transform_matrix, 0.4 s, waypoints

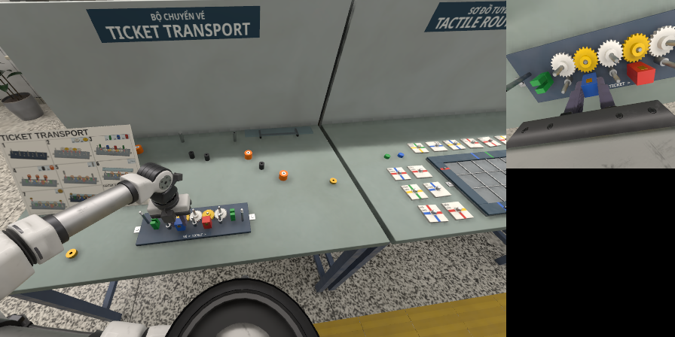R 604 192 873, 0 0 -100, 0 -100 0, 25. Base. Camera 249 -10 1470, 69 -9 -72, -12 -99 0
matrix: 1.000 0.002 -0.002 0.604 0.002 -1.000 -0.003 0.192 -0.002 0.003 -1.000 0.873; gripper: 0.025
base: 0.000 0.000 0.000

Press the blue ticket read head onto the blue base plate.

matrix: 1.000 0.003 -0.003 0.604 0.003 -1.000 -0.001 0.193 -0.003 0.001 -1.000 0.861; gripper: 0.000
